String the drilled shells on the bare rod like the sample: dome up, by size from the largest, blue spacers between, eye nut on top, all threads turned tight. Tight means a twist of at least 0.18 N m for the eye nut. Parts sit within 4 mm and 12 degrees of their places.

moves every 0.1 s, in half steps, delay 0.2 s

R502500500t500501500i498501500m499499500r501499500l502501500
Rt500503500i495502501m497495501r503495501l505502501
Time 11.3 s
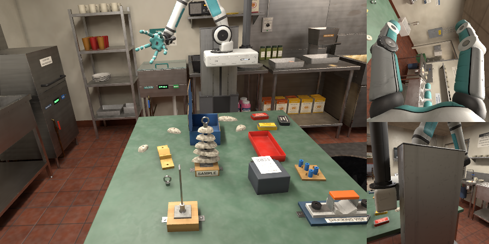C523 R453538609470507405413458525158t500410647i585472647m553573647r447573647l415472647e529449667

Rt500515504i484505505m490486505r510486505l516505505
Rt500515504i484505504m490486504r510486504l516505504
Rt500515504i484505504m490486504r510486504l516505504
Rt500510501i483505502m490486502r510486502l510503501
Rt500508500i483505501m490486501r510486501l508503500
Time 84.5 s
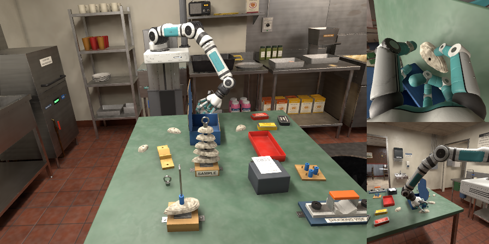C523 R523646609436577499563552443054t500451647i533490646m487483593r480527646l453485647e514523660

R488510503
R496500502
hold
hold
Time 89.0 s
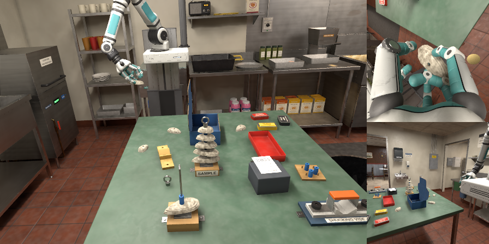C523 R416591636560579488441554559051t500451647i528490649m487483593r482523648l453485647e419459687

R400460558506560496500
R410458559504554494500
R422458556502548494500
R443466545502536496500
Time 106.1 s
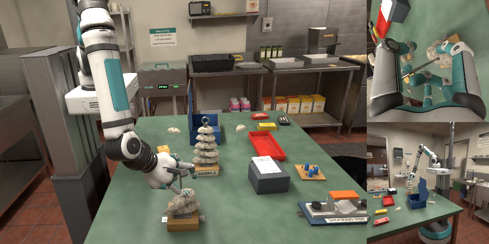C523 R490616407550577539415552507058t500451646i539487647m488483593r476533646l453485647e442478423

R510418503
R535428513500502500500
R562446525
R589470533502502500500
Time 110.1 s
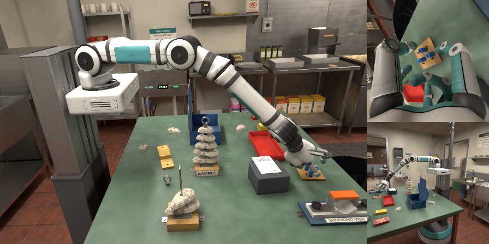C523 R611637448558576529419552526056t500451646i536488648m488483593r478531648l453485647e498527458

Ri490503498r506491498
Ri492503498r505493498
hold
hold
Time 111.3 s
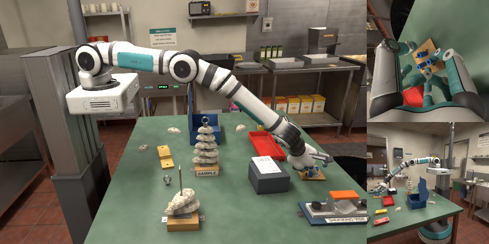C523 R617645453557577528418552526046t500451646i521493647m488483593r487519646l453485647e499540461

hold
hold
hold
hold
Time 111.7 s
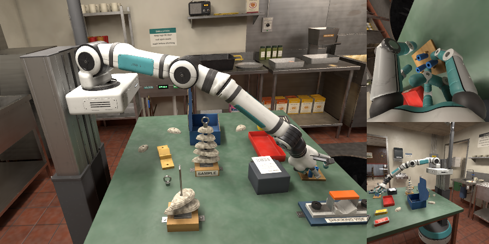C523 R618646453558577528419552526046t500451646i521493647m488483593r487519646l453485647e499544462

R496496500
hold
R496496500
hold
hold
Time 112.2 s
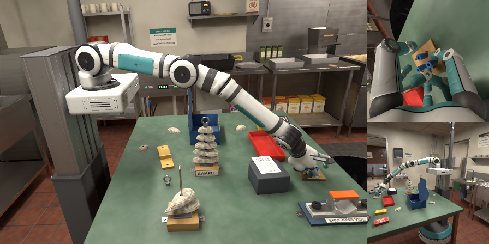C523 R618646453558577528419552526046t500451646i521493647m488483593r487519646l453485647e499543462

Ri494502500r504495500
Ri488504495r507490495
Ri488504494r507490495
Ri487504492r508489493
Ri487504492r508490493
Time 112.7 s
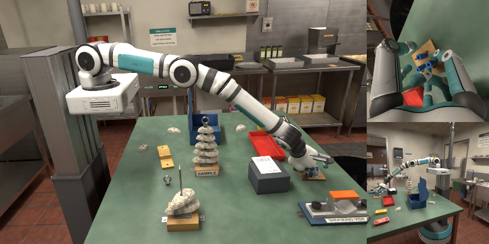C523 R618646453558577528419552526043t500451646i517495646m488483593r489515646l453485647e499543462

Ri488505492r509491492
hold
hold
hold
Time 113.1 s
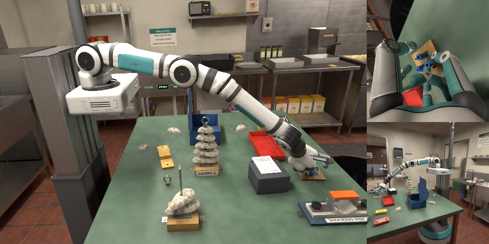C523 R618646453558577528419552526040t500451646i511495643m488483593r490510643l453485647e499543462

R500472498498498498500
R504444496494494496500
R513422489481484493500
R521414484469474488500
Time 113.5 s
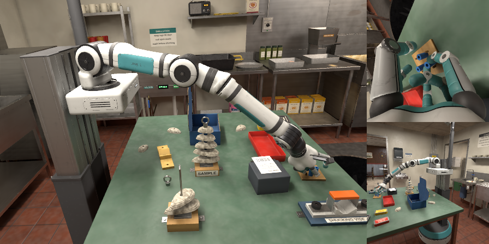C523 R618644453558577527419552525040t500451646i511494643m488483593r490510643l453485647e499541461

R530408474455464485500
R533412461445458484500
R530414449441456485500
R524414442441458489500
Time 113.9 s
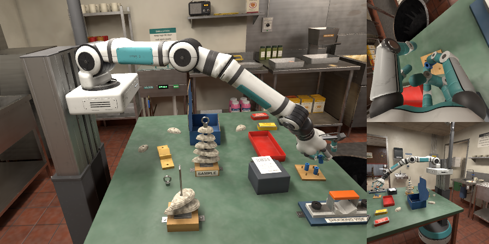C523 R623626449559578521421561496040t500451646i511494643m488483593r490510643l453485647e500529462

R515412433441462493500
R504410427439464495500
R492408424442466499500
R482410425444468502500
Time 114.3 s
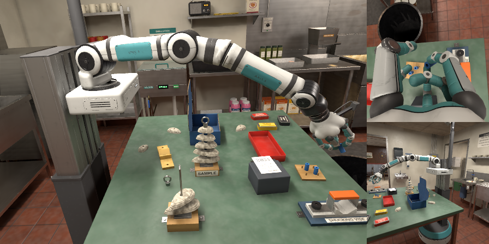C523 R629607435562579504436554445040t500451646i511494643m488483593r490510643l453485647e499522461

R470412426442468509500
R458414429443468515500
R447418436443466518500
R435424445444464524500
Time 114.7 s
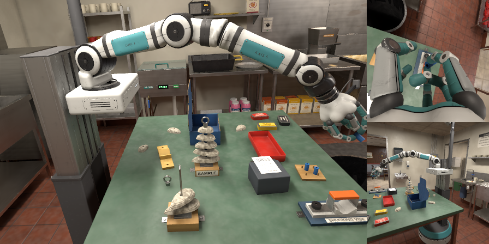C523 R626588418561578485454520413040t500451646i511494643m488483593r490510643l453485647e495508460

R424432456444464528500
R417442466446464532500
R412456479449462538500
R407470487453462542500
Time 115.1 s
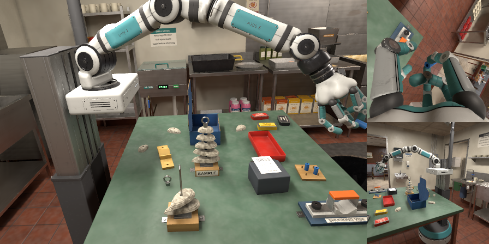C523 R612571405554578468481474405040t500451646i511494643m488483593r490510643l453485647e487490460

R403486496455460544500
R400498500457458545500
R398510504462458549500
R396518506466458551500
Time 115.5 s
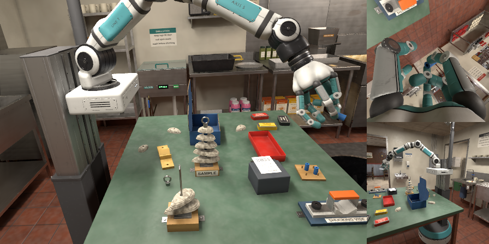C523 R592564401543578453522441422040t500451646i511494643m488483593r490510643l453485647e478474464

R394528508470456553500
R392532508472456554500
R390536509474456556500
R388538511476454558500
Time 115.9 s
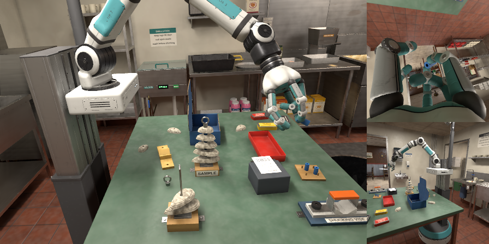C523 R572566402532578446562439450040t500451646i511494643m488483593r490510643l453485647e469465468

R389540513480454558500
R389540513484454557500
R387540515487452559500
R387538517489452559500
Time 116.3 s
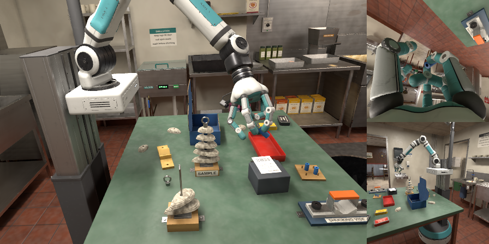C523 R545576405518578440596473493040t500451646i511494643m488483593r490510643l453485647e462460470

R389536517491452559500
R389534517492454557500
R395532518494456555500
R405526517498460550500
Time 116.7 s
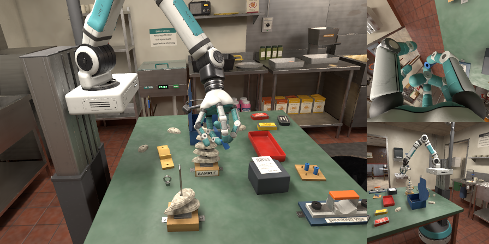C523 R520584408506578437593518531040t500451646i511494643m488483593r490510643l453485647e457456471

R427518514499472538500
R450512508500482524500
R476506504501490512500
R492500501500498504500
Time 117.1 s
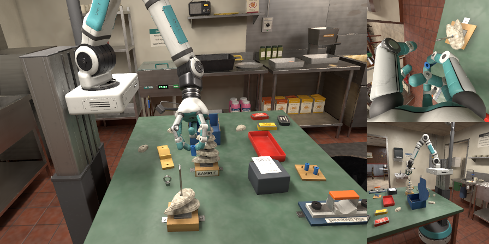C523 R500590412497577436568549555040t500451646i511494643m488483593r490510643l453485647e454454472

hold
hold
hold
hold
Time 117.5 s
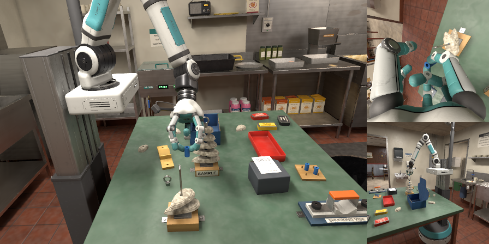C523 R497591413495576436563552558040t500451646i511494643m488483593r490510643l453485647e454454472

hold
R500500498
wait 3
R479500486
R464502471
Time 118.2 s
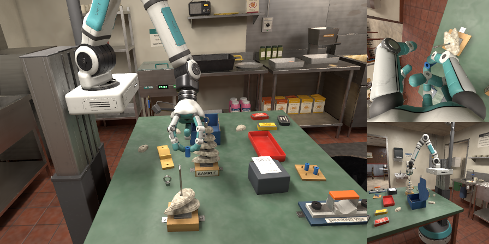C523 R497591413495576436563552557040t500451646i511494643m488483593r490510643l453485647e454454472

R466510473
R478518482
R491522493
R498520498
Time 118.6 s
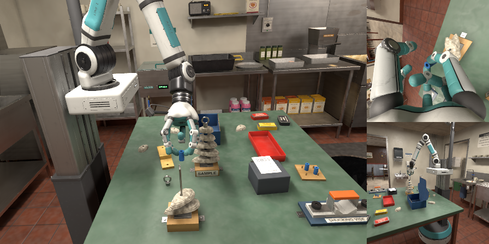C523 R492592408495577436563552557040t500451646i511494643m488483593r490510643l453485647e452454470

R498510500
hold
hold
hold
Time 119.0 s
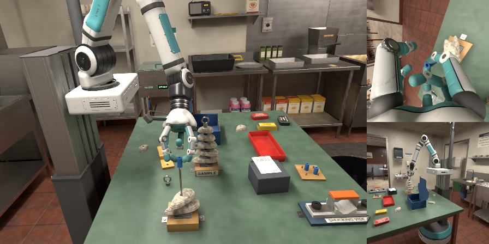C523 R491596407495576436563552557040t500451646i511494643m488483593r490510643l453485647e455456467

R498522500
R498546500
R498556498
R498556498
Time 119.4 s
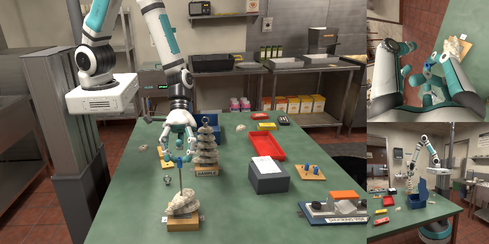C523 R491598407495576436563552557040t500451646i511494643m488483593r490510643l453485647e457457466

R498556500
R498556500
R496552500
R496546500
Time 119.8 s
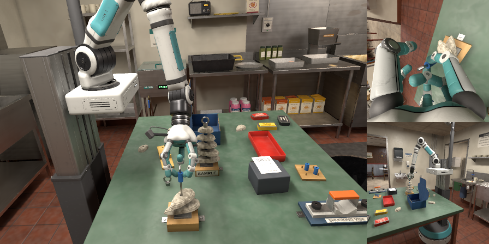C523 R491609407495576436563552557040t500451646i511494643m488483593r490510643l453485647e467466461

R496536500
R498526500
R498512500
hold
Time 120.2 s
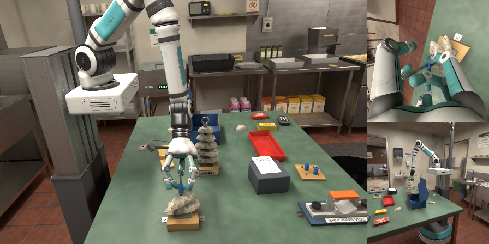C523 R491622407495576436563552557040t500451646i511494643m488483593r490510643l453485647e474474457

hold
hold
Ri506498500r496505500
hold
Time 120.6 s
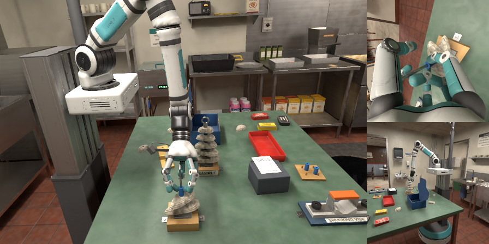C523 R491623407495576436563552557040t500451646i511494643m488483593r490510643l453485647e475476457

Ri506498500r497506500
Ri506499499r497506499
Ri507499499r497507500
Ri510498502r495509502
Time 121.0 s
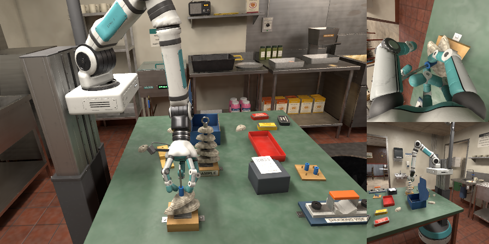C523 R491623407495576436563552557043t500451646i516493642m488483593r487514643l453485647e475476457

Ri513497504r494510504
Ri510498504r496507504
Ri506499503
hold
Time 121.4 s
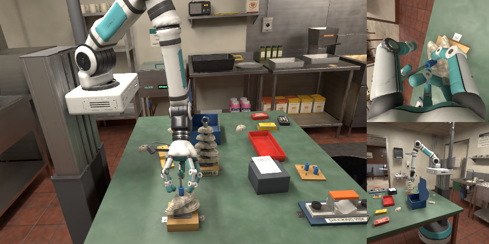C523 R491623407495576436563552557050t500451646i525491643m488483593r483522644l453485647e475476457

hold
R502480520
R503460540500502498500
R506448554498506494500
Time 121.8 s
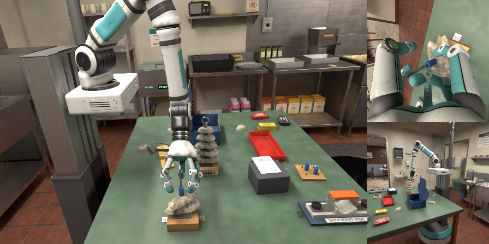C523 R491623408495577436563552557053t500451646i531490646m488483593r481526646l453485647e475476457

R507444562497514490500
R509436567496524480500
R510428573496534472500
R504422580495546464500
